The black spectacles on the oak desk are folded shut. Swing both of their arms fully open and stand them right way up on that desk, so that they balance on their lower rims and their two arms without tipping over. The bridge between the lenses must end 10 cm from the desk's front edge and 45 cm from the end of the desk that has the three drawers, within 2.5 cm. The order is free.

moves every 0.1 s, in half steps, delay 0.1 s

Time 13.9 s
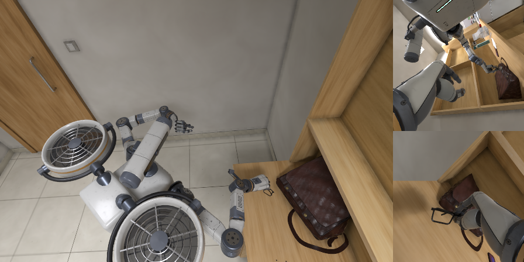C550 R558776379539592505579464551000t516541623i523550625m507549625r490543556l478541551e507725298 L466738450596509474522531593007t515469624i515439625m506456574r490460566l478461560e363741469

R447484532506452496500m499496498 L511522491467504517500
R445484532508452497500t501509497i499495498 L511522491467502517500
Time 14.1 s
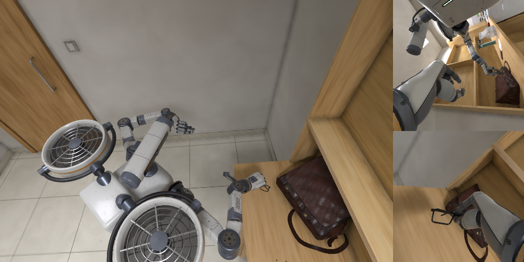C550 R553775382538592511571463560000t516542623i523549625m506549625r490543556l478541551e506722297 L467740450595512472521541589007t515469624i515439625m506456574r490460566l478461560e364742469

R443484532510454499500 L511520489466504519500
R442484530512454499500l500501499e475492482 L511520489466504519500
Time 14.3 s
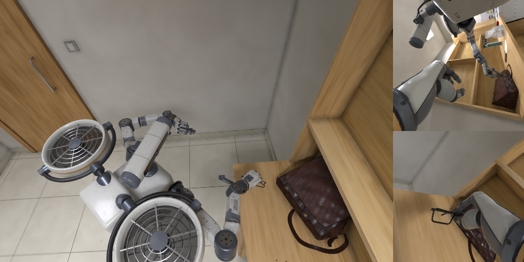C550 R547773386537591521559460571000t516542623i524549625m506549625r490543556l478541551e503718295 L468742448594515469519553583007t515469624i515439625m506456574r490460566l478461560e365744470

R440486527514456499500e477508480 L513520493469504518500
R440488527516456499500t500505499i499497499m500497499e481518480 L513522491469504518500
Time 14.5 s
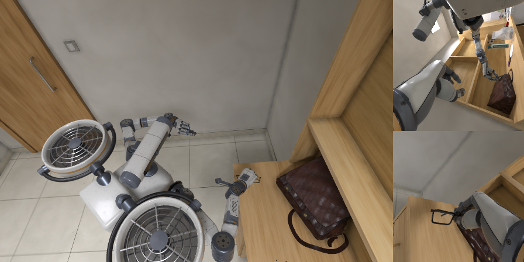C550 R539771390532589533543455579000t516542623i524549625m506549625r490543556l478542551e499718292 L469745447592518464515567573007t515469624i515439625m506456574r490460566l478461560e367746470

R438492527518456499500t500502499i499499499m500499499r500500501l501499501e487524485 L511522491468504520500
R438492525522458502500t500503499i499498499m500498499r500499501l501499502e491526487 L511520491468506520500
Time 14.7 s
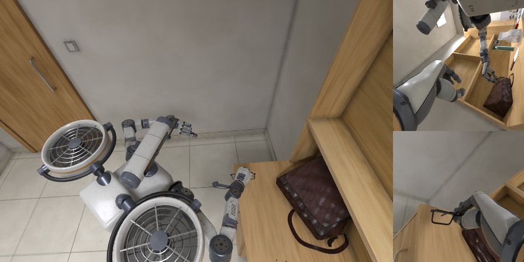C550 R532770393526586544529450582000t516541624i524549625m506549625r490543556l478542551e497720290 L471747446590520460511576564007t515469624i515439625m506456574r490460566l478461560e368748470

R438494523524460504500t500505498 L513520491468506520500
R440494523526460506500i499497499 L513522491466504519500
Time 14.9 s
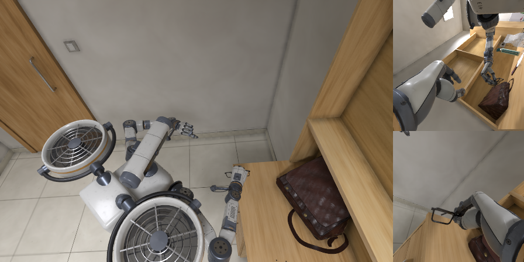C550 R527770396520583552520445581000t516541624i524550625m506549625r490542557l478541552e497722290 L471749445587522457508582557007t515469624i515439625m506456574r490460566l478461560e369748470

R440494523528460506500t500506498m500497499e511528507 L511522491466504519500
R442496522528462506500t500507498i499496499r500501499l500500499e521514514 L511522491468504520500
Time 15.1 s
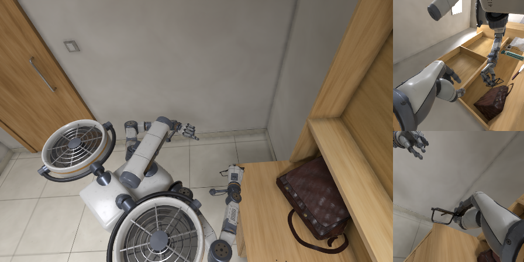C550 R518768400507576564507435576000t516541624i524549625m506549625r490542557l478541552e498727289 L473752443584523451501590543007t515469624i515439625m506456574r490460566l478461560e371751470

R446496522530464506500m499497498e528516520 L513524491468504520500
R446496522531466508500 L513524491468506520500
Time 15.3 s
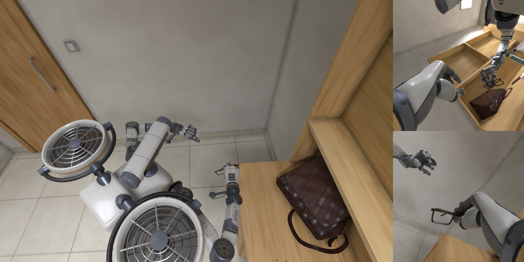C550 R512768402496569572498427569000t516541624i524549625m506549625r490543557l478541552e500729291 L474754442582523447494594533007t515469624i515439625m506456574r490460566l478461560e372753470

R446498522531466510500t500508497i498495498m499496498l500501499 L513522489468506520500e514510501
R448496524531466508500t500504499i499497499m500498499 L513522489468506520500
